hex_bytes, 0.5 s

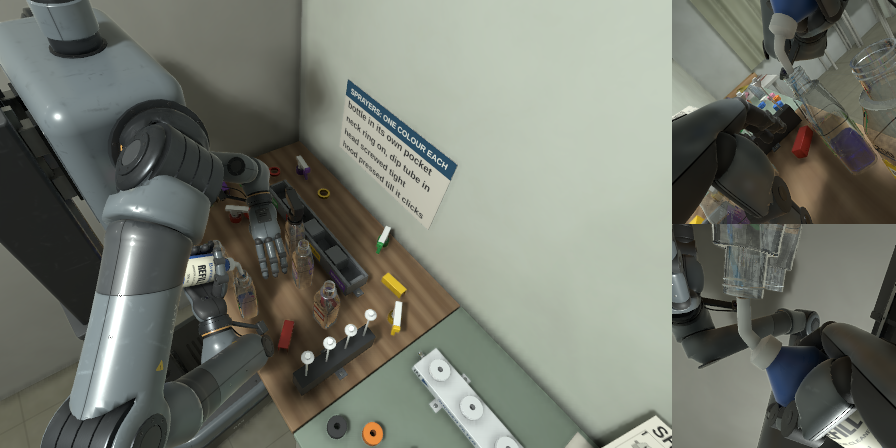R -197 640 445, 8 -78 61, -73 37 57, 14, tips 17 28 121, 25 65 123, 6 53 122, -14 58 118. L -107 797 535, 12 94 -32, -33 34 88, 96, tips 17 13 122, 29 -106 123, 6 -107 125, -18 -107 121. Base. Camera 907, 7 77 64, 100 -9 0

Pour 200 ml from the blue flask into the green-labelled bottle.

800800800800800800FFF8008008008008037F6800800800800800800800800800800800800000800800800800800800800800800800800800800800800
